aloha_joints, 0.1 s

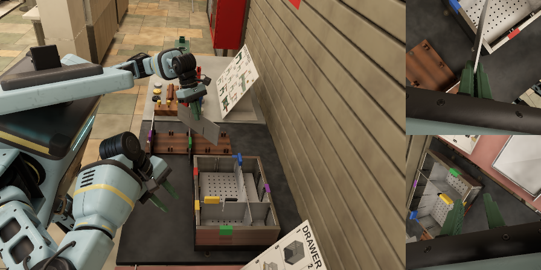R joints 120 48 -76 136 -104 96 126, 428 -167 292, 53 5 -84, -53 -76 -38, 33. L joints 89 67 -47 119 -90 87 6, 473 292 259, 33 -31 -89, -68 -73 0, 3. Torso joints 447. Base. Camera 505 -709 938, -1 79 -61, 100 6 7
[1.549, 1.167, -0.821, 2.074, -1.572, 1.510, 0.098, 0.02, 2.097, 0.834, -1.325, 2.378, -1.810, 1.670, 2.201, 0.30, 0.447, 0.000, 0.000, 0.000]

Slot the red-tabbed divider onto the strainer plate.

[1.603, 1.027, -0.871, 2.039, -1.714, 1.566, 0.333, 0.00, 2.097, 0.835, -1.325, 2.378, -1.810, 1.669, 2.201, 0.30, 0.447, 0.000, 0.000, 0.000]
